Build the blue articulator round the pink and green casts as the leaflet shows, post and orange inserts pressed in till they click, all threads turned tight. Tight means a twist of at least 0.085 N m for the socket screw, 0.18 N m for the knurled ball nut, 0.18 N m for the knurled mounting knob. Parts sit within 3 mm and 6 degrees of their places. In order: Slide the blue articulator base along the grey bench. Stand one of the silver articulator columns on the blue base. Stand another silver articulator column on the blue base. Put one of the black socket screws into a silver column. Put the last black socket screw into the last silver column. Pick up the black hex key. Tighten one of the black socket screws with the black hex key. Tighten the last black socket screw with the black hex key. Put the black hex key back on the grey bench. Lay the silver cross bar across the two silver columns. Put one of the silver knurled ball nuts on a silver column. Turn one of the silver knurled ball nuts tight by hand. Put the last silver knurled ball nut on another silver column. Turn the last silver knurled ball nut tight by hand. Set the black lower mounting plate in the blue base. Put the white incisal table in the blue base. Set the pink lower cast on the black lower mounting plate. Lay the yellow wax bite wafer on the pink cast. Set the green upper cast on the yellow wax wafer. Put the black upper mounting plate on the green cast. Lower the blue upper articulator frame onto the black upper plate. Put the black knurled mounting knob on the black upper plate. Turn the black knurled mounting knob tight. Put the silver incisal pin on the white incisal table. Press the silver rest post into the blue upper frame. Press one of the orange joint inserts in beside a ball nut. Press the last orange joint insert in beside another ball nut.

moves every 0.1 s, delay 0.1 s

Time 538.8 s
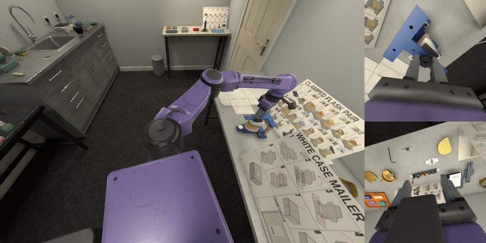C551 R612581160500600500501500600073e555564110 L610632367500600501417501445028e527570354 E574552

L500506500500523500500e500506501
L500506500500542501500e499508502
L500506501499557501500e499510500
L500506501499567501500e501511499
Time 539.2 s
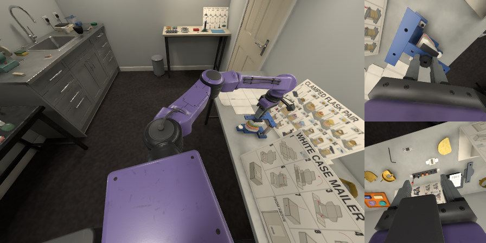C551 R612581160500600500501500600073e556564111 L610632367501600501404501472028e527571354 E574552

L500506501500571501500e500510500
L500506500500572501500e501510499
L499506500500572501500e499509500
L500506501500572501500e500510499
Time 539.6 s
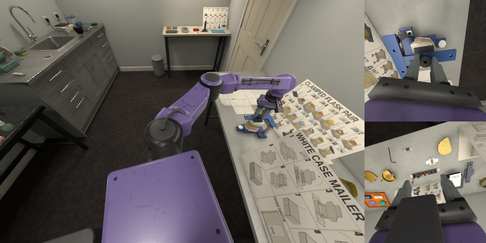C551 R612581160500600500501500600073e556564111 L610632367501600500413500550028e527574354 E574552

L500506501500572501500e499510499
L500506501500572501500
L499506501500572500500
L499506501500572500500e500509500
